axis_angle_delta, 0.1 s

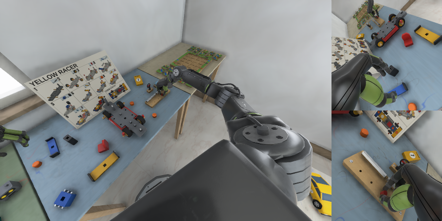R 599 -327 35, 2 1 -100, 81 58 2, 1, tips 15 34 124, 16 58 126, 7 44 66, -9 41 59, -21 40 54. L 502 356 179, 1 1 -100, -20 98 1, 45, tips 15 -17 124, 23 -77 126, 6 -77 125, -10 -40 66, -21 -39 60. Base. Camera 87 -39 583, 53 -33 -78, -53 -85 0

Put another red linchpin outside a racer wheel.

right position: 0.1 -0.1 1.4; gripper: 0.0; thumb: 0.1 0.6 -0.2; index: 0.1 -0.8 -0.3; middle: 0.0 0.0 -0.1; ring: 0.0 0.0 -0.1; little: 0.0 0.1 -0.1
left position: 0.0 0.0 0.0; gripper: 4.5; thumb: 0.0 0.0 0.1; index: 0.0 0.1 0.0; middle: 0.0 0.0 0.0; ring: 0.0 0.0 0.0; little: 0.1 0.0 0.0
base: 0.0 0.0 0.0
